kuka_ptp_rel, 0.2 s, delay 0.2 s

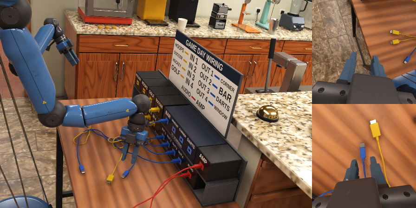R joints 4 13 90 -11 -111 120, 477 -281 870, -16 -16 -97, -79 61 3, 28. L joints 57 2 118 40 -112 -65, 383 439 992, 52 -29 -81, -46 -89 2, 34. Torso joints 738. Base. Camera 79 -1300 1662, 38 81 -44, 92 -36 14

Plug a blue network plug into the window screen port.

R: PTP_REL {A1 1.12, A2 -0.79, A3 -1.87, A4 0.81, A5 3.10, A6 3.08}
